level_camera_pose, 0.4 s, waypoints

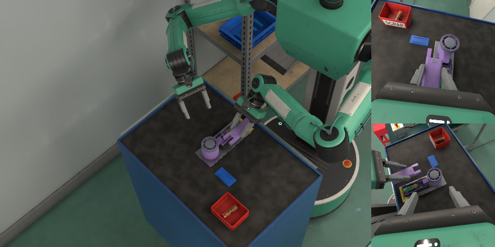R -85 1654 1113, 29 78 -55, -88 0 -47, 80. L 64 1724 1062, -46 78 -43, -68 0 74, 43. Camera 2788, -7 84 54, 100 8 0
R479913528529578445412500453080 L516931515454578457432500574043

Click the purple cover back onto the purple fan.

L508936523453578457432500574033
